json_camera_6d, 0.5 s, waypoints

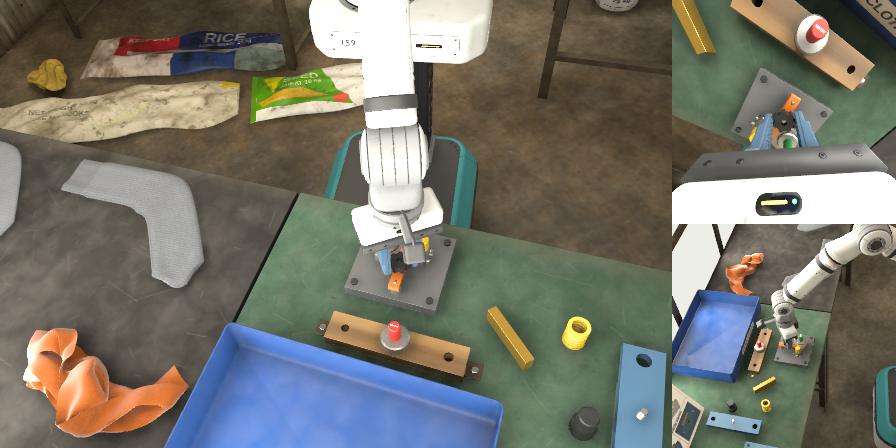R 92 53 862, 11 60 79, -96 28 -7, 31. Camera 792, -12 -59 -80
{"arm": {"position": [0.092, 0.053, 0.862], "rotation": [0.267, 0.752, -0.602, -0.957, 0.281, -0.073], "gripper": 0.031}}

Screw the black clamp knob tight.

{"arm": {"position": [0.092, 0.053, 0.862], "rotation": [0.269, 0.752, -0.602, -0.956, 0.283, -0.074], "gripper": 0.046}}
